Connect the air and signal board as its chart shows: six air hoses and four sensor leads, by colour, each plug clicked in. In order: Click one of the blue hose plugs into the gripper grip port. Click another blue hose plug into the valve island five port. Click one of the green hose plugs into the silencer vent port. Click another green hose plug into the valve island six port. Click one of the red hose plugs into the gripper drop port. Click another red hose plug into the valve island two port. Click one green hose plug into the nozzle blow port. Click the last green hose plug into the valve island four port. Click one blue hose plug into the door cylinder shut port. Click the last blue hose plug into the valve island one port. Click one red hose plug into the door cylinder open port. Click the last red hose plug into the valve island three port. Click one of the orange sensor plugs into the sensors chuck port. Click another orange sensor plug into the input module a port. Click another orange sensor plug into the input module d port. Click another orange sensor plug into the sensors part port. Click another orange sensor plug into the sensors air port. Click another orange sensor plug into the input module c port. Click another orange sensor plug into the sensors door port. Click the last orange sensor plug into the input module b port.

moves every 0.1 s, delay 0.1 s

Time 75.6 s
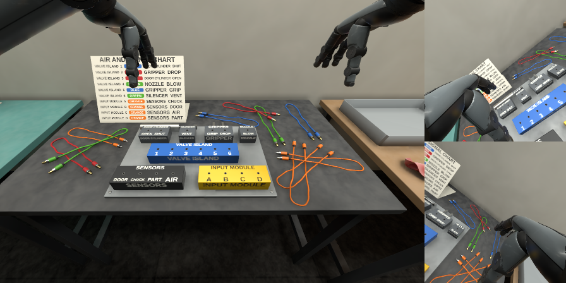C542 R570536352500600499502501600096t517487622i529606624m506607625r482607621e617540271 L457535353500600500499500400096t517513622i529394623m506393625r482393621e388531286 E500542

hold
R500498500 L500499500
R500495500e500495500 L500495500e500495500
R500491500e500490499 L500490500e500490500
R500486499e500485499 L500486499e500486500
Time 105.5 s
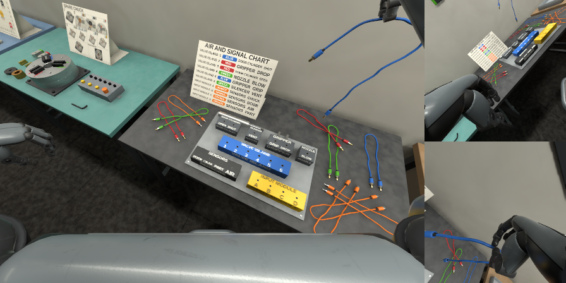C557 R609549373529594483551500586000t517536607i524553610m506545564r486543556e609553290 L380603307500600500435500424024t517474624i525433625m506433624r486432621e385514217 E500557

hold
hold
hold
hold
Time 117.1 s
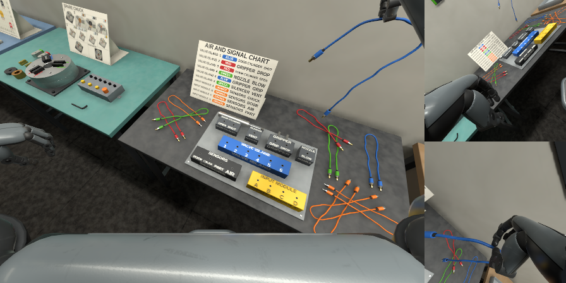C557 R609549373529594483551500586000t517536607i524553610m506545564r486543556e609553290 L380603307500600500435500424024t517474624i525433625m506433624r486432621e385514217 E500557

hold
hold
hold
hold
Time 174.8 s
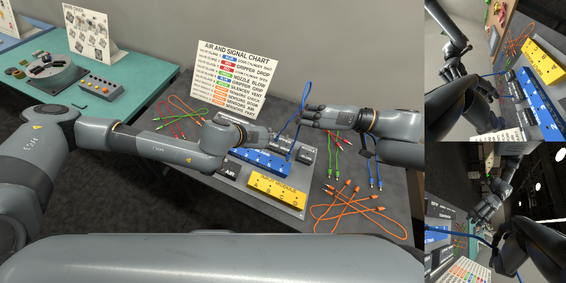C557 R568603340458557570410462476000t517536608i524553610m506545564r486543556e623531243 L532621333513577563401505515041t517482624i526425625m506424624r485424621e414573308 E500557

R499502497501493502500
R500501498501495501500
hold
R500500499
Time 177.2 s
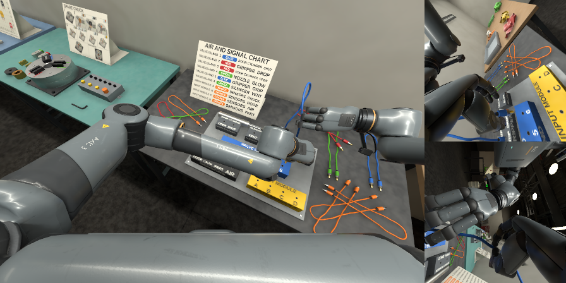C557 R568603338450555567414461467000t517536608i524553610m506545564r486543556e618523254 L567632320511592538401506512041t517482624i526425625m506424624r485424621e450577312 E500557

hold
hold
hold
hold
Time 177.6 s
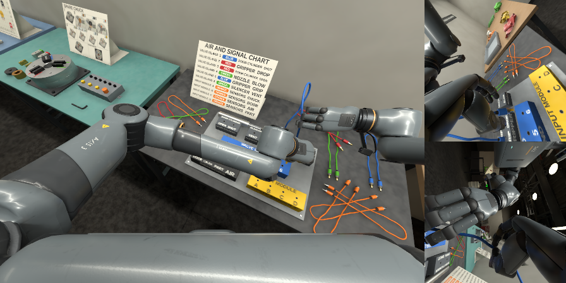C557 R568603338450555567414461467000t517536608i524553610m506545564r486543556e618523254 L567632320511592538401506512041t517482624i526425625m506424624r485424621e450577312 E500557

hold
hold
hold
hold
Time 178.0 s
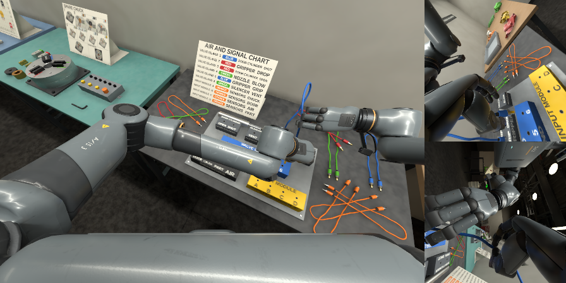C557 R568603338450555567414461467000t517536608i524553610m506545564r486543556e618523254 L567632320511592538401506512041t517482624i526425625m506424624r485424621e450577312 E500557

hold
hold
hold
hold
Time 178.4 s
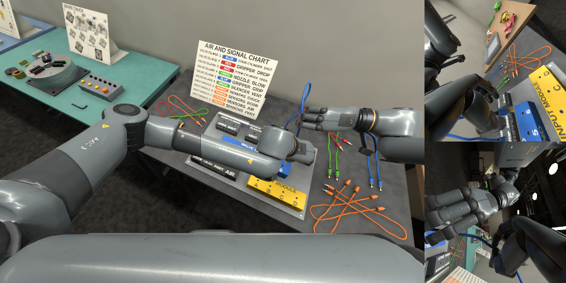C557 R568603338450555567414461467000t517536608i524553610m506545564r486543556e618523254 L567632320511592538401506512041t517482624i526425625m506424624r485424621e450577312 E500557

hold
hold
L500504502
L500509505
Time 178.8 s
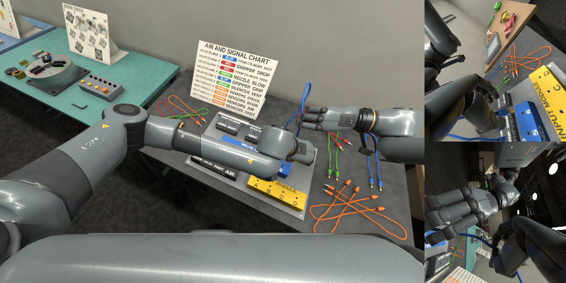C557 R568603338450555567414461467000t517536608i524553610m506545564r486543556e618523254 L567632320511592538401506512041t517482624i526425625m506424624r485424621e450577312 E500557

L500511506
L501510506
L501508504
L500506503499500500500
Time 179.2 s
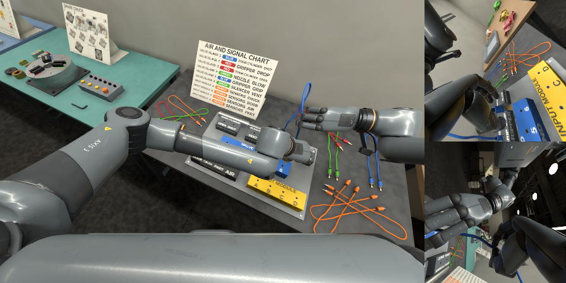C557 R568603338450555567414461467000t517536608i524553610m506545564r486543556e618523254 L567636323511592538401506512041t517482624i526425625m506424624r485424621e450579311 E500557

hold
hold
L500500500
hold
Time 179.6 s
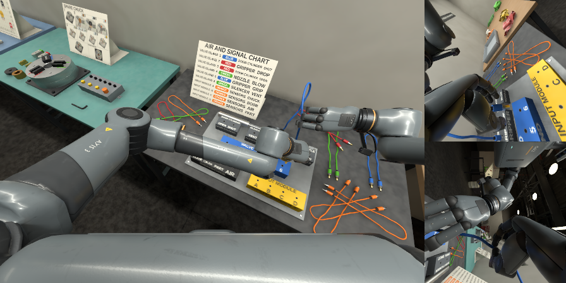C557 R568603338450555567414461467000t517536608i524553610m506545564r486543556e618523254 L567638324511592538401506512041t517482624i526425625m506424624r485424621e450579311 E500557

Lt500498500i500503500m500503500r500503500
Lt500495500i500505500m500505500r500505500
Li500505500r500505500
Lt500495500i499505500m500505500r500505500
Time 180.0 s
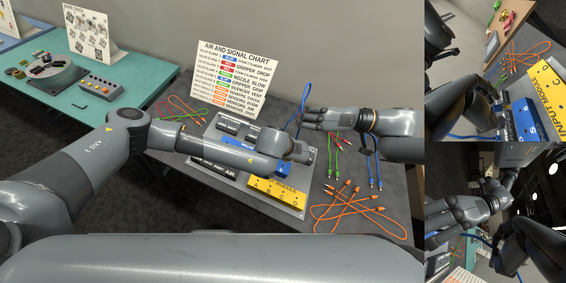C557 R568603338450555567414461467000t517536608i524553610m506545564r486543556e618523254 L567638324511592538401506512035t517480624i526428625m506427625r485427621e451579311 E500557

Lt500496500i499505500m500505500r500505500
Lt500496500i499505500m500505500r500505500
Lt500496500i499505500m500505500r500505500
Lt500496500i499506500m500505500r500505500
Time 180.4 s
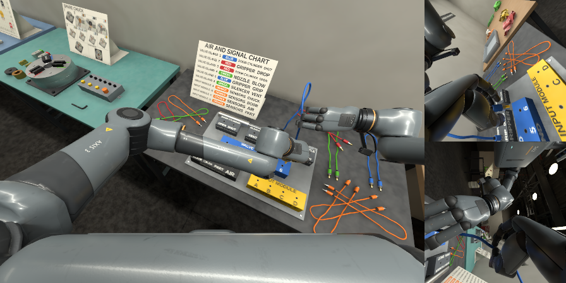C557 R568603338450555567414461467000t517536608i524553610m506545564r486543556e618523254 L567638324511592538401506512025t517475624i525434625m506433625r486433621e451579311 E500557

Lt500496500i499506500m500505500r500505500
Lt500495500i499506500m500505500r500506500
Lt500495500i499506500m500505500r500506500
Lt500495500i499506500m500505500r501506500
